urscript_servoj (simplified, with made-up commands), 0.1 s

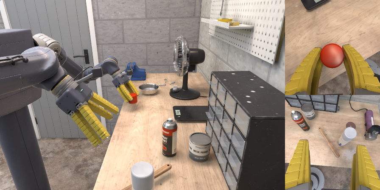R joints 99 42 -95 127 -149 85 49, 605 -119 252, 64 21 -74, 32 -95 0, 110. L joints -24 50 27 139 -157 94 -11, 403 461 72, 61 -7 -79, -11 -99 0, 54. Camera 878 -536 553, -35 85 -39, 93 37 -3
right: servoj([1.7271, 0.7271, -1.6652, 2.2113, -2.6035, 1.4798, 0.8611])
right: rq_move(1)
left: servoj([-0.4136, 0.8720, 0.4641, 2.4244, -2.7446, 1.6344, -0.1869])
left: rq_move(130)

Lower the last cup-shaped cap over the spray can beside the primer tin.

right: servoj([1.7269, 0.7276, -1.6649, 2.2115, -2.6034, 1.4788, 0.8611])
left: servoj([-0.2172, 0.9359, 0.2643, 2.4509, -2.8289, 1.7284, -0.0821])
left: rq_move(166)
